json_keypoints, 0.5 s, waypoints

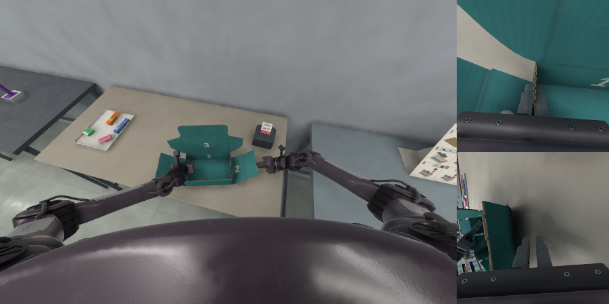R 483 -170 41, 26 72 -64, -2 -66 -75, 10. L 529 203 36, 72 0 -70, 0 -100 0, 2. Base. Camera 121 -5 789, 52 -3 -85, -5 -100 0
{"right": {"points": [452.1, -256.2, 118.0, 483.4, -159.9, 51.9, 483.0, -179.8, 29.4]}, "left": {"points": [443.2, 203.2, 119.6, 529.5, 192.2, 36.1, 529.4, 214.4, 36.1]}, "base": [0.0, 0.0, 0.000]}

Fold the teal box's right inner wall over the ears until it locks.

{"right": {"points": [452.9, -243.2, 129.2, 484.6, -129.2, 88.9, 483.8, -170.5, 32.3]}, "left": {"points": [439.7, 204.0, 110.8, 526.6, 194.3, 28.0, 526.6, 214.4, 28.1]}}
